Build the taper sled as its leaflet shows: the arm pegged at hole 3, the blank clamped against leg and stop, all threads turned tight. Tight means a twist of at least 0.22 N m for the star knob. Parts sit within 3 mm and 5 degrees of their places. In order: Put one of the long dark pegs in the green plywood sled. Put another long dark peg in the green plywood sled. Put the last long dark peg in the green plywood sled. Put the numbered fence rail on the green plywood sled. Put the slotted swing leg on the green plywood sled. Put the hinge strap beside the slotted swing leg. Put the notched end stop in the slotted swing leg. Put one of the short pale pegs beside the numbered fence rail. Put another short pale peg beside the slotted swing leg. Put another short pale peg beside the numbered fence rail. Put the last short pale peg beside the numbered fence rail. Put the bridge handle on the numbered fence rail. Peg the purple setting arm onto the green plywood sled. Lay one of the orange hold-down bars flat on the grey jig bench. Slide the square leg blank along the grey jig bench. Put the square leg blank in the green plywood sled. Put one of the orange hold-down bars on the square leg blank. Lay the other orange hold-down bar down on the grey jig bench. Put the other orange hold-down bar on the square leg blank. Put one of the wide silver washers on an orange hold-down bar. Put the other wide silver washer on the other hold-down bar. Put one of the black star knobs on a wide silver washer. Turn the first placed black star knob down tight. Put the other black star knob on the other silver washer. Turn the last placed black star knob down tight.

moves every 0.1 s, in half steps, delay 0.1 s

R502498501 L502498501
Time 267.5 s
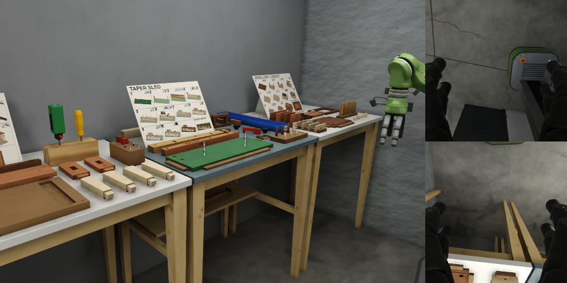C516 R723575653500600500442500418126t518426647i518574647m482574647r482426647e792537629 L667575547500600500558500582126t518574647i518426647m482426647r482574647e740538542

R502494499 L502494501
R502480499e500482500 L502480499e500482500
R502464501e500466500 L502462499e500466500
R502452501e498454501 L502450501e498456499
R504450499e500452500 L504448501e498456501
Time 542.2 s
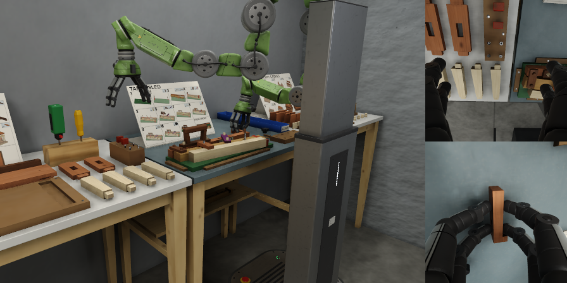C516 R536600674479597485423474442012t518488648i518515648m482514648r482487648e605549633 L425546559500600500572500570126t518574647i518426647m482426647r482574647e497511558

Rt500510494i500484492m500483492r500516492
Rt500512494i500483492m500483492r500518492
Ri500484493
Ri500485494m500484493
hold
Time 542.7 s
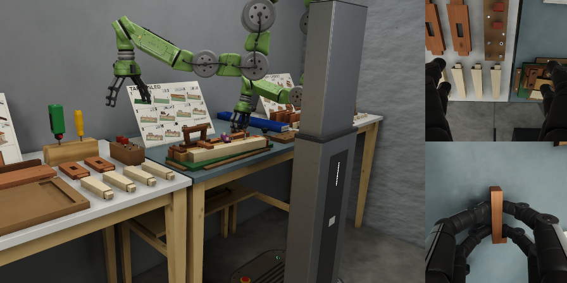C516 R536601674479597485423474442009t518488646i518513646m482512646r482487647e605549633 L425546559500600500572500570126t518574647i518426647m482426647r482574647e497511558

hold
R504482501
R502468501501500498500
R501474498507500490500
R499486498514500481500
R497494497519500476500
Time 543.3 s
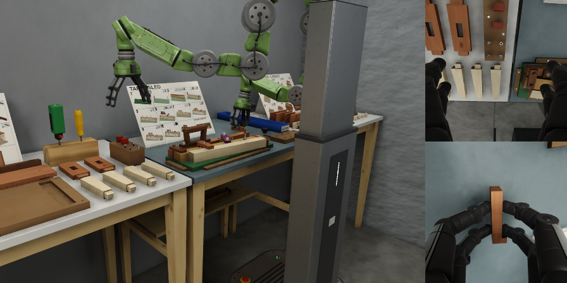C516 R536596674483598487422478441009t518488646i518513646m482512646r482487647e604548633 L425546559500600500572500570126t518574647i518426647m482426647r482574647e497511558

R495500495520500472500
R495500495520500472500
R497500495522500473500
R497502495522500473500
R497502495520500472500
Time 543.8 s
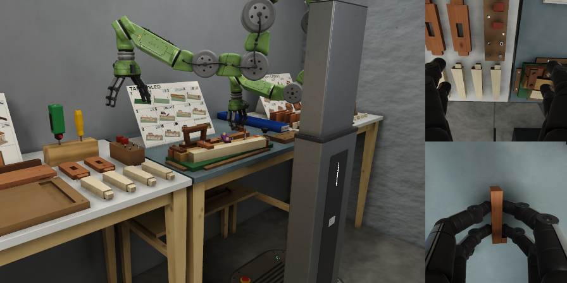C516 R535596674510599508421513440009t518488646i518513646m482512646r482487647e598546634 L425546559500600500572500569126t518574647i518426647m482426647r482574647e497511558

R497500495520500472500
R497502495522500473500
R497504495522500473500
R497502495520500472500
R497502495520500472500
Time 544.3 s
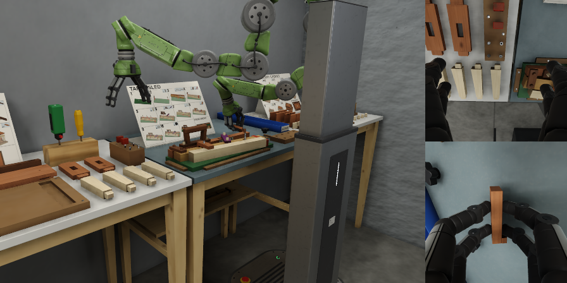C516 R534597673535589527429545446009t518488646i518513646m482512646r482487647e587542634 L425546559500600500572500569126t518574647i518426647m482426647r482574647e497511558

R497504497522500473500
R497506497520500474500
R499510496519500476500
R499514496515500483500
R501514498509500490500
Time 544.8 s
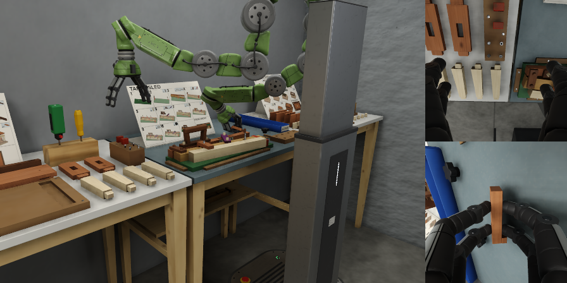C516 R533598672556571543443570458009t518488646i518513646m482512646r482487647e574538633 L425546559500600500572500569126t518574647i518426647m482426647r482574647e497511558

R502508501504500495500
hold
R504500499
hold
Rm500485494
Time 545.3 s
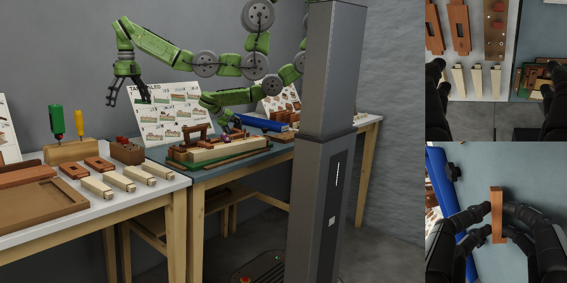C516 R533600672558568545446574460009t518488646i518513646m482512646r482487647e570537633 L425546559500600500572500569126t518574647i518426647m482426647r482574647e497511558

hold
Rt500506497i500493497m500492497r500509496
Rt500499500i500499500m500499500r500501500
Ri500501500m500501500r500499500
Rt500499500i500501500m500501500r500499500
Rt500499500i500502500m500502500r500498500
Rt500498500i500503500m500502500r500498500
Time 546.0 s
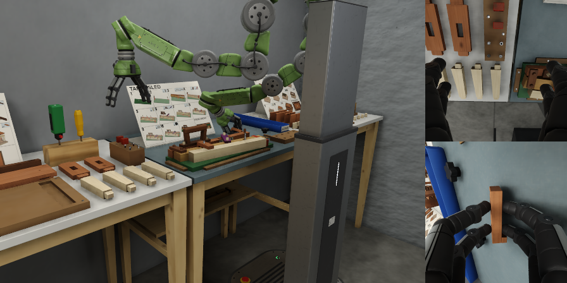C516 R533600672558568545446573459013t518486647i518515646m482514647r482485647e571537633 L425546559500600500572500570126t518574647i518426647m482426647r482574647e497511558

Rt500492500i500508500m500508500r500492500
Rt500492500i500508500
Ri500505500r500494499
Ri500505501m500504500
hold
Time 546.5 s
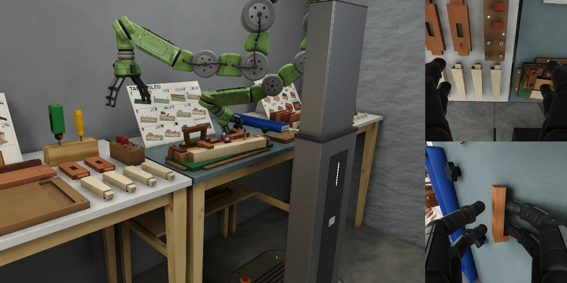C516 R533600672558568545445573459026t518478647i518520646m482520646r482478647e571537633 L425546559500600500572500569126t518574647i518426647m482426647r482574647e497511558

Ri500505501m500504500
Ri500505501m500504501
Ri500506501
Rm500505501
R502500499i500506501
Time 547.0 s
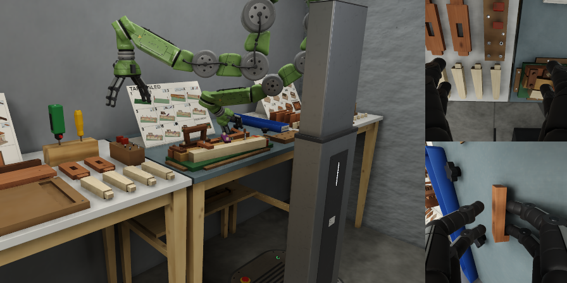C516 R533600672558568545445573459028t518477647i518521646m482521646r482477646e571537633 L425546559500600500572500569126t518574647i518426647m482426647r482574647e497511558

hold
R502500499i500506501
R501498498m500504501
R499498496
R496498493i500505501
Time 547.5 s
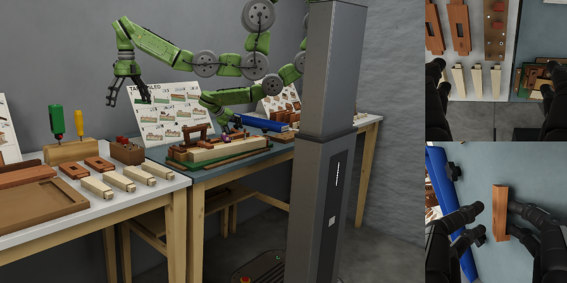C516 R533599672558568545445573459030t518477647i518523647m482524647r482477646e570537633 L425546559500600500572500570126t518574647i518426647m482426647r482574647e497511558

R494498492i500504501
R494496492i500503501m500501500
R492496491
R490496491i500501500m500498499
R490496491i500498499m500497499
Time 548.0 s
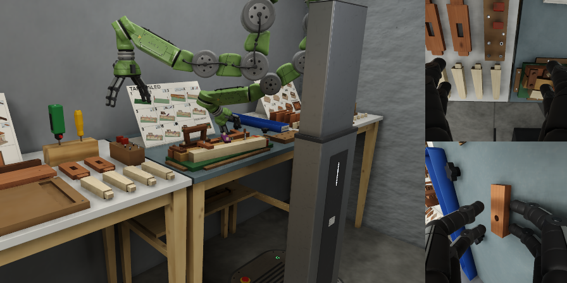C516 R530599670558568545446573459033t518477647i518527648m482526647r482477646e568536632 L425546559500600500572500570126t518574647i518426647m482426647r482574647e497511558

R494496492i500496499
hold
hold
hold
hold
R503490503496500505500t500497500i500502500m500503500r500497500
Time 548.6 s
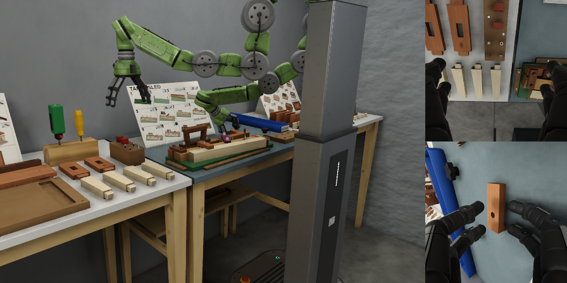C516 R528598669558568545446573459030t518477647i518523647m482523646r482477646e566535632 L425546559500600500572500570126t518574647i518426647m482426647r482574647e497511558

R505480504490500512500t500496500i500504500m500504500r500496500
R509478507484500520500
R511482512480498526500i500502500e549510510
R511488513478498527500e551512510
R509492511475498528500e549516510
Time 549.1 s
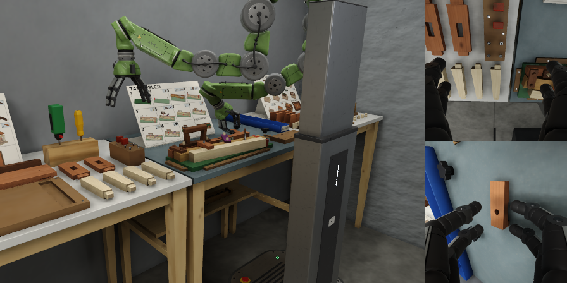C516 R529595670547580537436560452038t518473647i518527647m482527646r482473646e575537633 L425546559501600500572500570126t518574647i518426647m482426647r482574647e497511558

R509492511477498529500e548518507
R509492511477498529500
R511492513477498529500
R511494513475498528500
R511498512475498528500
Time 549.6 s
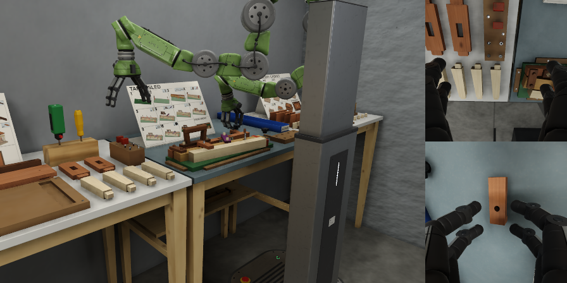C516 R530593673522596518425528440038t518473647i518527647m482527646r482473646e589541635 L425546559501600500572500570126t518574647i518426647m482426647r482574647e497511558

R511502512478498527500
R510508509484498520500
R507512506490500514500
R504510501
R502502501499500502500
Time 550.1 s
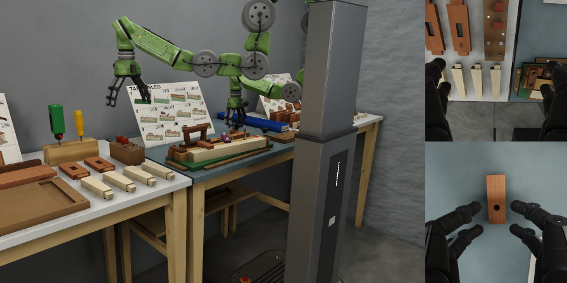C516 R532595675501600500423501436038t518473647i518527647m482527646r482473646e596545636 L425546559500600500572500570126t518574647i518426647m482426647r482574647e497511558

hold
hold
hold
hold
R502516499
R502532499
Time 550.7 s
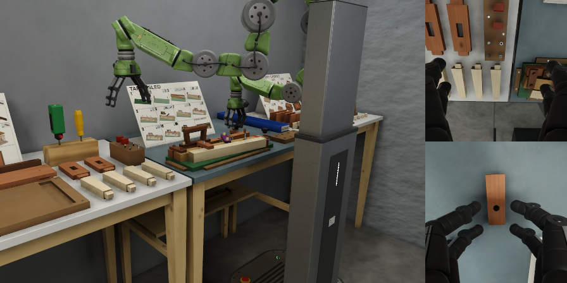C516 R532595675500600500423500436038t518473647i518527647m482527646r482473646e597545636 L425546559500600500572500570126t518574647i518426647m482426647r482574647e497511558

R504534501
R504528501
R502516501
hold
hold
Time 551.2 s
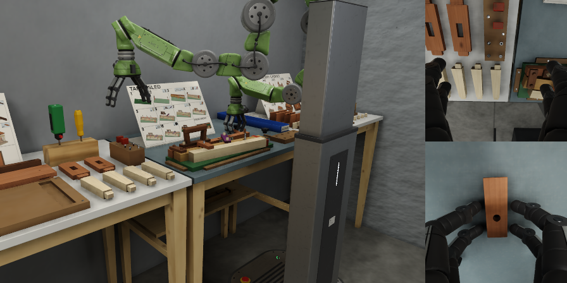C516 R532603675500600500423500436038t518473647i518527647m482527646r482473646e597547635 L425546559500600500572500570126t518574647i518426647m482426647r482574647e497511558

hold
Rt500505500i500495500m500496500r500504500
hold
Rt500505500i500495500m500496500r500504500
Rt500505500i500495500m500496500r500504500
Rt500505500i500495500m500496500r500504500
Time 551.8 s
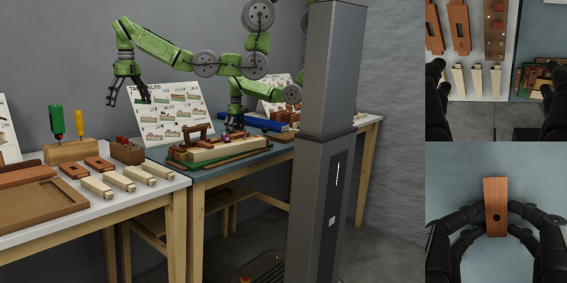C516 R532603675500600500423500436027t518479647i518522647m482523646r482477646e597547635 L425546559500600500572500570126t518574647i518426647m482426647r482574647e497511558

Rt500501500i500499500m500496500r500504500
Rm500501500r500504500
Rt500503499i500496499m500499500r500501500
Rt500509497i500487496m500490497r500509497
Rt500515495i500479492m500480493r500517493
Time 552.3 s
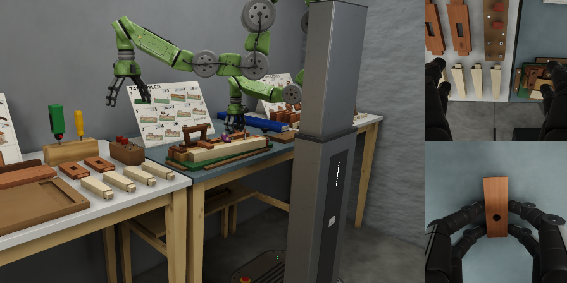C516 R532603675500600500423500436025t518480647i518521647m482522647r482480647e597547635 L425546559500600500572500570126t518574647i518426647m482426647r482574647e497511558

Rt500518493i500474489m500476490r500522491
hold
Ri500476490m500478491
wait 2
R502486499
R502468499
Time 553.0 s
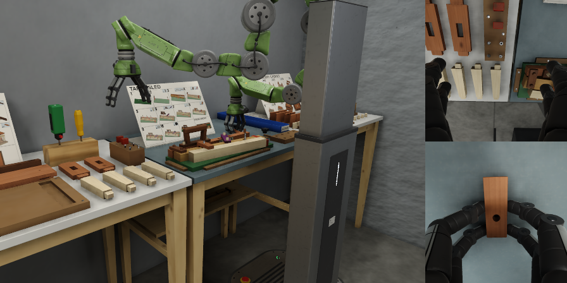C516 R532602675500600500423500436022t518481647i518520647m482520646r482481646e597547635 L425546559500600500572500570126t518574647i518426647m482426647r482574647e497511558

R504448501
R502432501
R502428501
R502432501
R502448501
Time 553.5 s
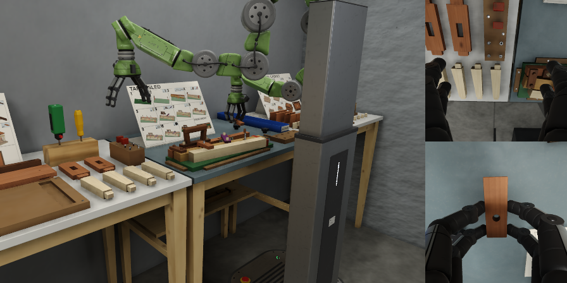C516 R532586675499600500423500436022t518481647i518520647m482520646r482481646e596544636 L425546559500600500572500570126t518574647i518426647m482426647r482574647e497511558

R502466501
R502482501
hold
hold
hold
B499500500
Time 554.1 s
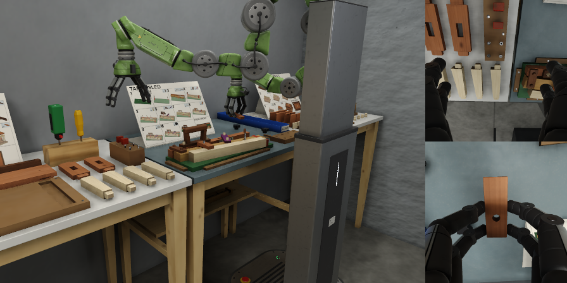C516 R531580675500600500423500436022t518481647i518520647m482520646r482481646e595540637 L425546559500600500572500570126t518574647i518426647m482426647r482574647e497511558

B494503500
B484508500
B473515500
B462520500
B454524500
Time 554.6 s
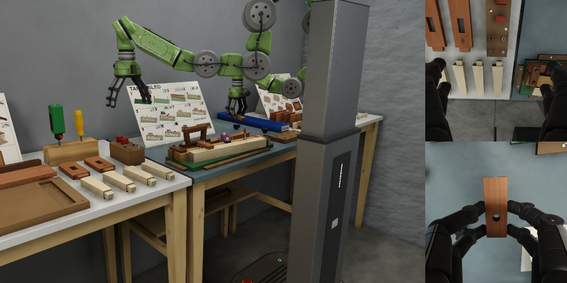C516 R533581670500600499423500436022t518481647i518520647m482520646r482481646e597540630 L427546554501600499572500569126t518574647i518426647m482426647r482574647e500511551

B449527500
B446529500
B445530500
B447528500
B451526500
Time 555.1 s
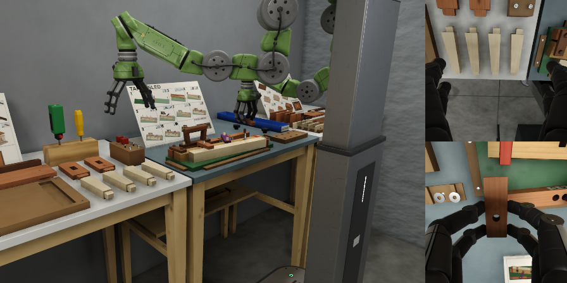C516 R542580640500600500423500436022t518481647i518520647m482520646r482481646e606540599 L436546524500600500572500570126t518574647i518426647m482426647r482574647e508511520

B457523500
B466518500
B476513500
B488507500
R500504508
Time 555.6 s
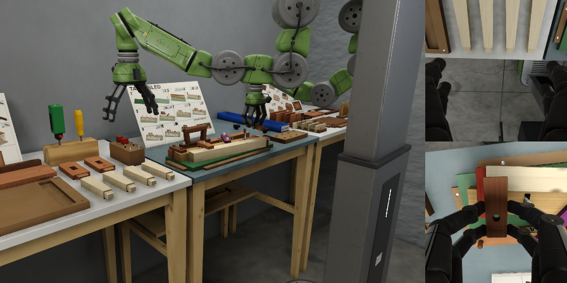C516 R549580614500600500423500436022t518481647i518520647m482520646r482481646e612540576 L443546498500600501572499569126t518574647i518426647m482426647r482574647e515511497

hold
hold
hold
hold
hold
